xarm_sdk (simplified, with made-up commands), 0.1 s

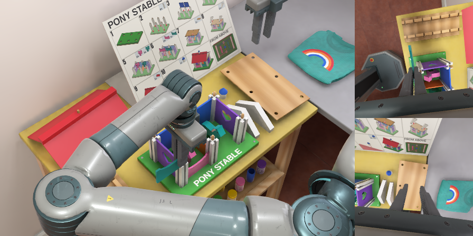R 598 -313 914, 0 0 -100, -13 -99 0, 37. L 456 182 901, 1 0 -100, 100 -8 0, 4. Base. Camera -26 666 1908, 45 -44 -78, -70 -71 0
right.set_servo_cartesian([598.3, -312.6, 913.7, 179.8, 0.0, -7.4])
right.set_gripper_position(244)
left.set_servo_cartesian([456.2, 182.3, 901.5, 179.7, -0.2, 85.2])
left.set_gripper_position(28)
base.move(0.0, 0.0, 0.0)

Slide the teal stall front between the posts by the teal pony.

right.set_servo_cartesian([598.2, -312.9, 913.4, 179.9, 0.0, -7.4])
right.set_gripper_position(248)
left.set_servo_cartesian([459.1, 109.8, 928.7, 180.0, 0.2, 85.7])
left.set_gripper_position(2)
